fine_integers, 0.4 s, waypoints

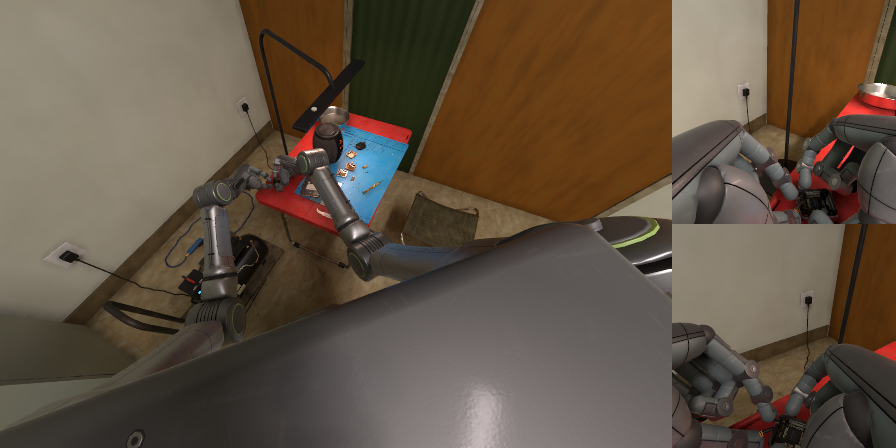R 743 0 4, 3 55 -84, 100 -4 1, 18, tips 21 31 129, 20 79 130, 8 54 74, -12 51 67, -26 50 61. L 732 27 19, 11 -60 -79, -99 -7 -9, 0, tips 18 -47 148, 26 -74 149, 7 -51 88, -12 -48 78, -25 -47 71. Camera 119 -23 654, 49 -18 -85, -33 -94 0
74262,-5,431,-19388,-18579,-5833,1801,2076,3077,12860,2032,7929,12978,774,5385,7438,-1165,5095,6691,-2604,4984,6065,73242,2654,1924,19194,-18393,7442,0,1758,-4730,14755,2584,-7385,14927,730,-5150,8795,-1198,-4793,7832,-2519,-4656,7078

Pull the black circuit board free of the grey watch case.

74243,12,213,-19387,-18566,-5811,299,2116,5172,11867,2399,5944,12053,772,5388,7428,-1173,5106,6656,-2530,4909,6123,73272,2439,2204,17171,-21395,9122,0,1772,-4670,14750,2345,-7329,14836,732,-5151,8808,-1219,-4782,7820,-2476,-4662,7081
